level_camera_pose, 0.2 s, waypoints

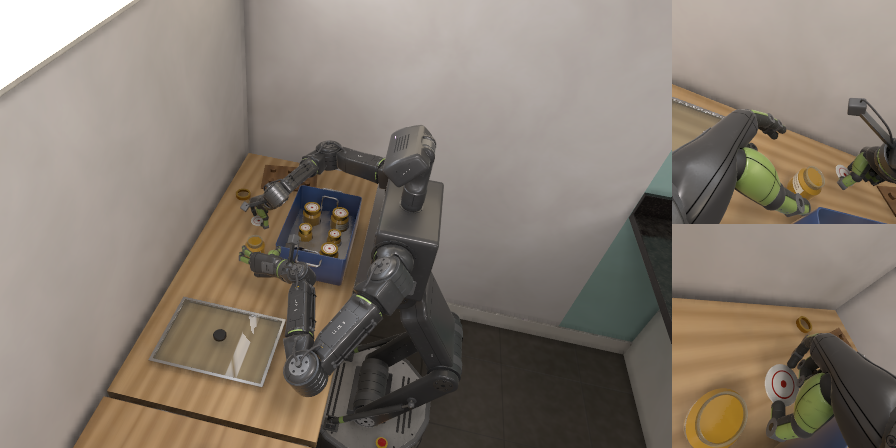R -164 1236 1329, 0 100 0, -53 0 85, 30, tips 15 16 108, 16 77 108, 6 45 64, -10 41 57, -22 41 52. L -131 1152 1111, -14 44 89, 99 -1 16, 90, tips 15 6 124, 23 -99 125, 6 -99 125, -10 -40 66, -21 -39 60. Base. Camera 1348, 6 68 73, 100 -9 0
R459809582500600500447500585030t500500500i500500500m500500500r500500500l500500500 L467788528486544589599499516090t500500500i500500500m500500500r500500500l500500500 B500500500

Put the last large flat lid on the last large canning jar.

R459809574500600500447500585014t500503499i500498499r500499501 Lt500501500
